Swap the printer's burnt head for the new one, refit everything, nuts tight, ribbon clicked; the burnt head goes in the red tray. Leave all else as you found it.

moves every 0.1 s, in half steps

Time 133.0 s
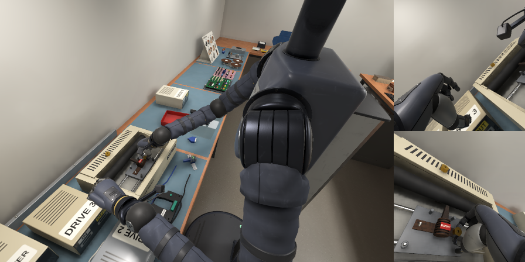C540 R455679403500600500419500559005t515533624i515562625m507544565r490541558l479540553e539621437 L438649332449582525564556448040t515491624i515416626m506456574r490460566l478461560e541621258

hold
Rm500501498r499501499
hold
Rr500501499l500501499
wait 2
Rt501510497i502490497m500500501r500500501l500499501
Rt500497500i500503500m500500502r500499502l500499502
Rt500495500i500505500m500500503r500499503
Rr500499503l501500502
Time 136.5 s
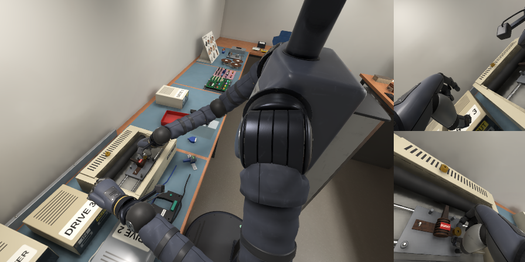C540 R455679403500600500419500559008t516531624i515564625m507545569r491541562l479540556e539621437 L438649332449582525564556448040t515491624i515416626m506456574r490460566l478461560e541621258

Rt501518495i503483495
Rt497516495i503483495
Rt497516495
Rt498517495
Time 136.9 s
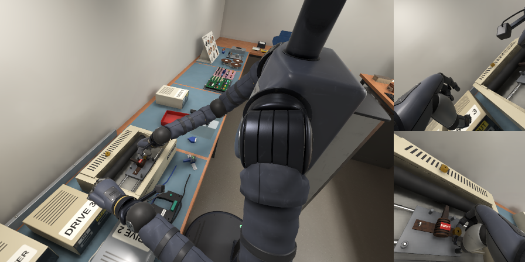C540 R455679403500600500419500559005t513533624i516562625m507545570r491541562l479540556e539621437 L438649332449582525564556448040t515491624i515416626m506456574r490460566l478461560e541621258

Rt499518495i504483494
Rt499519495
Rt500520495i504483494
Ri501482494
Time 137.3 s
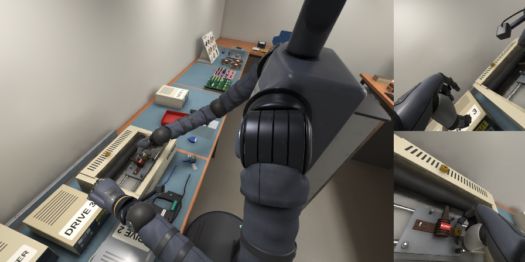C540 R455679403500600500419500559003t508535625i521561625m507545570r491541562l479540556e539621437 L438649332449582525564556448040t515491624i515416626m506456574r490460566l478461560e541621258

Rt504520496i500482494
Rt505519496
Rt496501500i504499500
Rt495499500i505501500
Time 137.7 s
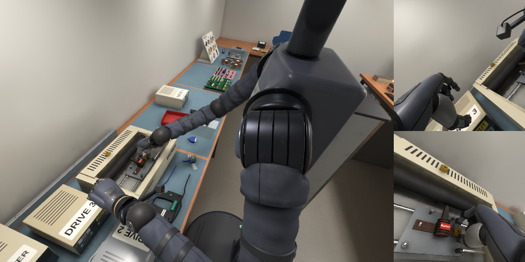C540 R455679403500600500419500559000t504538625i526559625m507545570r491541562l479540556e539621437 L438649332449582525564556448040t515491624i515416626m506456574r490460566l478461560e541621258

Rt497497500i503503500
Rt502495500i497506500
Rt510493500i491507500
Rt514493500i487506500
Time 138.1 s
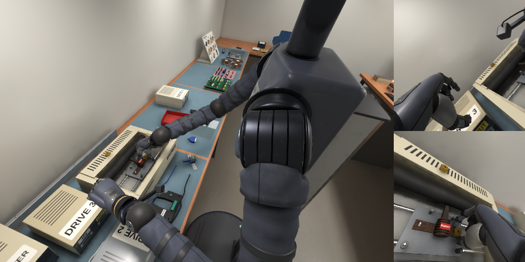C540 R455679403500600500419500559004t503534625i527563625m507545570r491541562l479540556e539621437 L438649332449582525564556448040t515491624i515416626m506456574r490460566l478461560e541621258

Rt512497499i490502499
Rt506505498i495494498
Rt502514497i500486497
Rt501518496i502482496
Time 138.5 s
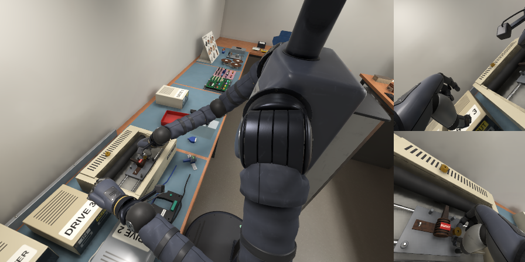C540 R455679403500600500419500559007t515532624i515563624m507545570r491541562l479540556e539621437 L438649332449582525564556448040t515491624i515416626m506456574r490460566l478461560e541621258

Rt498517496i503483496
Ri503483495
Rt498517494
Rt499518494i504483494
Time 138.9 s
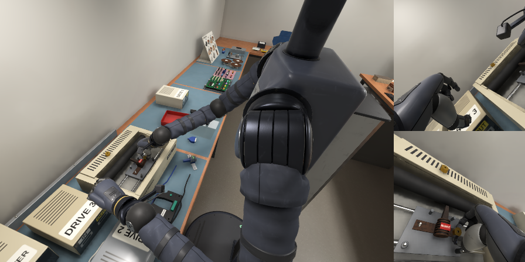C540 R454679403500600500419500559005t513533625i516562625m507545570r491541562l479540556e539621437 L438649332449582525564556448040t515491624i515416626m506456574r490460566l478461560e541621258

Rt499519495
Rt500519495i504482494
Rt501520495
Rt503520496i501482494
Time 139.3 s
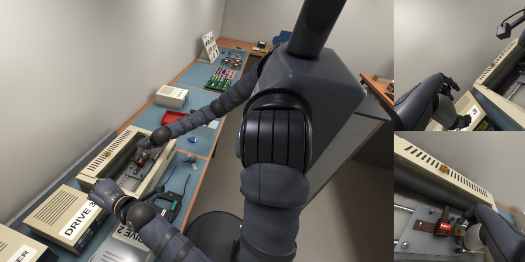C540 R455679403500600500420500559002t507535625i523561626m507545570r491541562l479540556e539621437 L438649332449582525564556448040t515491624i515416626m506456574r490460566l478461560e541621258

Ri499482494
Rt497502500i503498500
Rt495499500i503501500
Rt496498500i503503500
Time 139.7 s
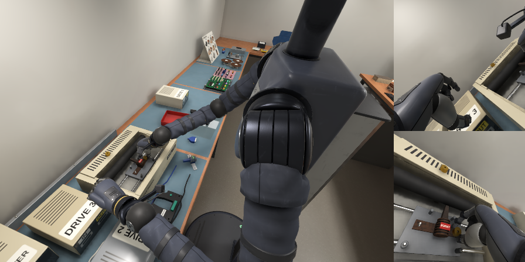C540 R455679403500600500420500559000t503538625i527558626m507545570r491541562l479540556e539621437 L438649332449582525564556448040t515491624i515416626m506456574r490460566l478461560e541621258

Rt500496500i499505500
Rt507493500i493507500
Rt513493500i488507500
Rt513494500i488504500
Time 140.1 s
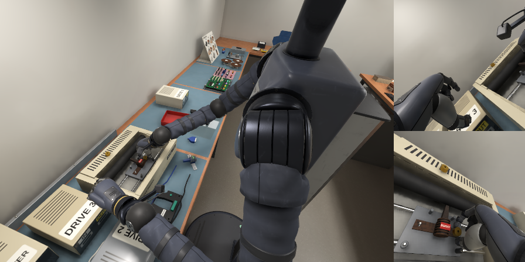C540 R455679403500600500419500559008t507532625i522565626m507545570r491541562l479540556e539621437 L438649332449582525564556448040t515491624i515416626m506456574r490460566l478461560e541621258

Rt509501499i493498499
Rt504510497i498489497
Rt502518496i502482496
Rt498517495i503482495
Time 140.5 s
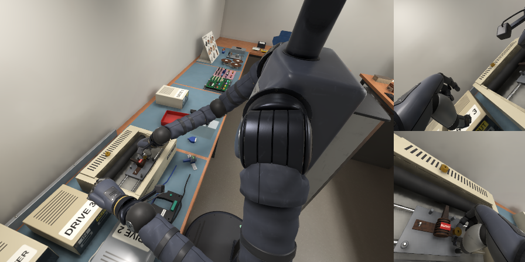C540 R455679403500600500419500559006t515533624i515563625m507545570r491541562l479540556e539621437 L438649332449582525564556448040t515491624i515416626m506456574r490460566l478461560e541621258

hold
Rt498517495
Ri504483494
Rt498518495
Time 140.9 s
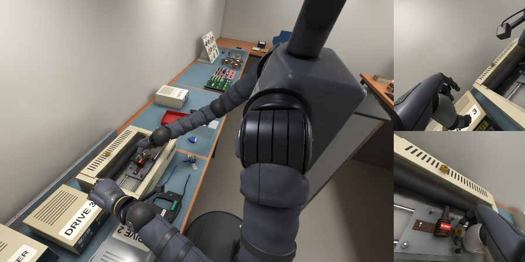C540 R454679403500600500419500559005t513533625i516562625m507545570r491541562l479540556e539621437 L438649332449582525564556448040t515491624i515416626m506456574r490460566l478461560e541621258

Rt499519495i504482494
Rt500520495
Ri501482494
Rt504520496i500482494
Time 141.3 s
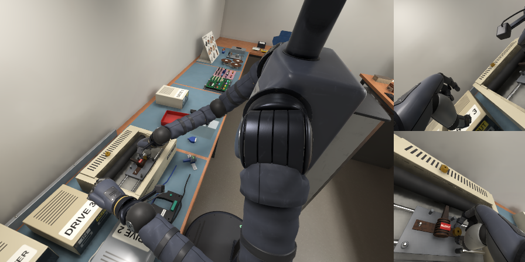C540 R455679403500600500419500559002t506536625i522561625m507545570r491541562l479540556e539621437 L438649332449582525564556448040t515491624i515416626m506456574r490460566l478461560e541621258

Rt497503500i504496500
Rt496501500i505499500
Rt495499500i504501500
Rt498497499i501503499
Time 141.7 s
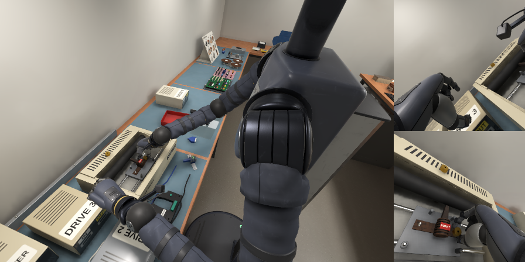C540 R455679403500600500420500559000t501537625i528559626m507545570r491541562l479540556e539621437 L438649332449582525564556448040t515491624i515416626m506456574r490460566l478461560e541621258

Rt504494500i496506500
Rt511493500i490507500
Rt514493500i487506500
Rt511498499i491501499
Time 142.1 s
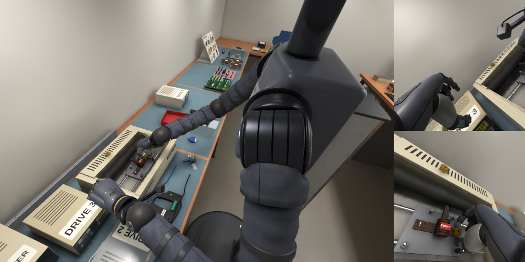C540 R455679403500600500419500559010t510530625i519566625m507545570r491541562l479540556e539621437 L438649332449582525564556448040t515491624i515416626m506456574r490460566l478461560e541621258

Rt506507498i496493498
Rt502515497i501485497
Rt501518496i502482496
Rt498516496i503483496
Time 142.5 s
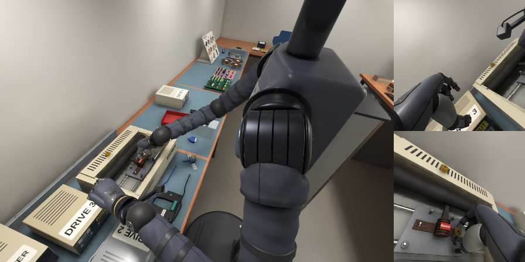C540 R455679403500600500419500559006t515533624i515563625m507545570r491541562l479540556e539621437 L438649332449582525564556448040t515491624i515416626m506456574r490460566l478461560e541621258

Rt498516495i503483495
Rt498517495i504483494
Rt499518495
Rt499519495i504483494
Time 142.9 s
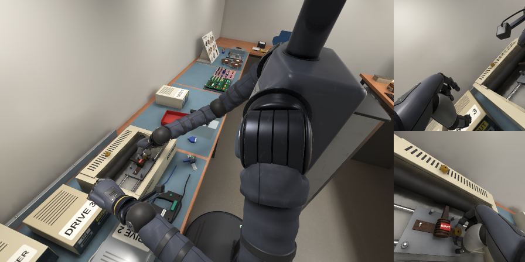C540 R454679403500600500419500559005t512533625i517562626m507545570r491541562l479540556e539621437 L438649332449582525564556448040t515491624i515416626m506456574r490460566l478461560e541621258

Rt501520495i503483494
Ri502482494
Rt503520496
Ri498482494
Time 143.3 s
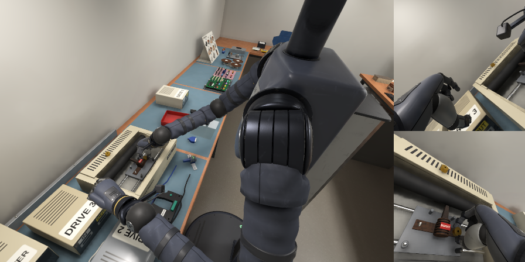C540 R455679403500600500420500559000t506537625i525559625m507545570r491541562l479540556e539621437 L438649332449582525564556448040t515491624i515416626m506456574r490460566l478461560e541621258

Rt496502500i502499500
Rt495499500i504501500
Rt497497500i503503500
Rt502495500i499505500
